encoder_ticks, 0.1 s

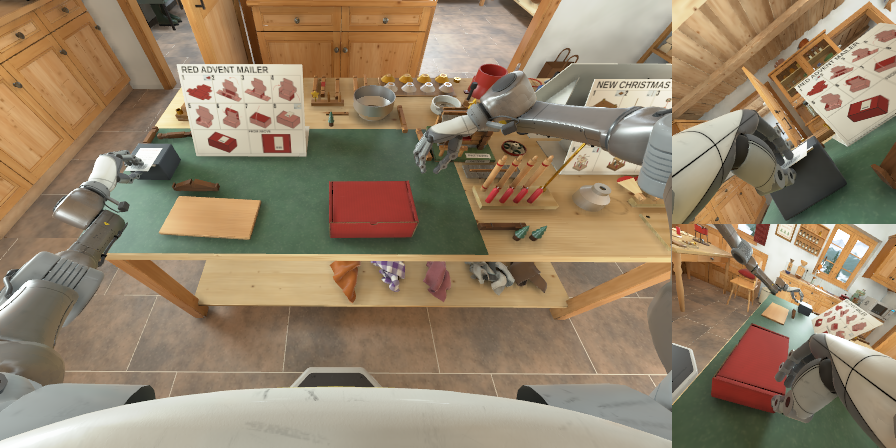R joints 71 56 -94 57 -28 67 95, 674 -261 929, -19 12 -97, 18 98 9, 20, tips 16 33 134, 25 69 136, 6 69 135, -11 70 132. L joints 31 43 -21 27 2 33 49, 771 648 839, 74 -1 -67, -67 1 -74, 12, tips 16 -36 134, 25 -65 135, 6 -65 135, -11 -63 131. Torso joints 739. Base. Head 0 54. Camera 129 1 1427, 58 0 -82, 0 -100 0
2861,2689,982,2693,1731,2805,3123,20,16,33,134,25,69,136,6,69,135,-11,70,132,2406,2542,1804,2350,2070,2424,2601,12,16,-36,134,25,-65,135,6,-65,135,-11,-63,131,739,0,0,2048,2048,2667

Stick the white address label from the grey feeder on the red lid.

2861,2688,982,2692,1731,2805,3123,20,16,33,134,25,69,136,6,69,135,-11,70,132,2395,2547,1812,2374,2065,2411,2605,6,16,-39,134,25,-60,135,6,-60,135,-11,-58,131,739,0,0,2048,2048,2667
